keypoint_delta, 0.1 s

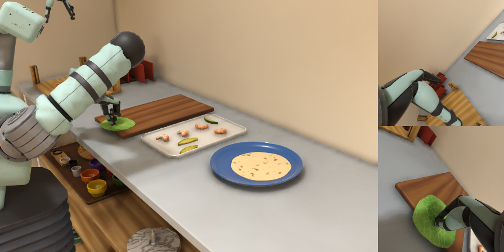R -284 523 1302, 1 100 1, 73 -1 69, 0, tips 11 38 104, 14 45 106, 5 38 53. L -484 207 1551, 0 100 0, -82 0 -58, 81, tips 13 10 103, 18 -89 104, 3 -90 105. Base. Camera 552, -2 39 92, 100 5 0

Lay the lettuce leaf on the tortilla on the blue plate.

R496502498499501499499501499t502510496i501489496m500500500 L500500500501500500501500500 B500500500
